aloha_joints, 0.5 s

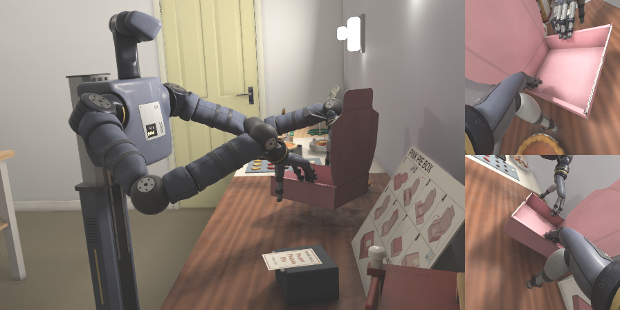R joints 53 27 -45 90 74 -68 -24, 580 -38 933, 4 18 -98, 39 91 18, 96, tips 15 -12 123, 21 107 124, 4 107 126, -12 108 121, -28 105 102. L joints 60 26 -27 54 75 -89 -47, 656 233 927, -13 -12 -98, -51 86 -4, 96, tips 15 11 123, 21 -105 125, 4 -105 125, -8 -104 121, -28 -103 103. Torso joints 675. Base. Camera 873 -1203 1298, -36 91 -21, 93 36 -7
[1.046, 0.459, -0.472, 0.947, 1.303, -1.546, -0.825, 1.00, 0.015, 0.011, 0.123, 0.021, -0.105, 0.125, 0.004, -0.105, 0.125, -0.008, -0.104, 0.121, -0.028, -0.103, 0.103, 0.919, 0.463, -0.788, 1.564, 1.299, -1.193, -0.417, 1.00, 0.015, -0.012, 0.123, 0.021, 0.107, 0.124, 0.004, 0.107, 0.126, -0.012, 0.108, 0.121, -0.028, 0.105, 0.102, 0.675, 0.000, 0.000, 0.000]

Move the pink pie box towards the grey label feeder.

[0.873, 0.467, -0.492, 1.181, 1.178, -1.388, -0.614, 1.00, 0.015, 0.011, 0.124, 0.021, -0.104, 0.125, 0.003, -0.105, 0.125, -0.023, -0.082, 0.123, -0.028, -0.103, 0.103, 0.768, 0.561, -0.732, 1.538, 1.404, -1.110, -0.675, 0.91, 0.015, -0.011, 0.123, 0.020, 0.080, 0.129, 0.005, 0.100, 0.125, -0.011, 0.097, 0.124, -0.028, 0.105, 0.103, 0.675, 0.000, 0.000, 0.000]
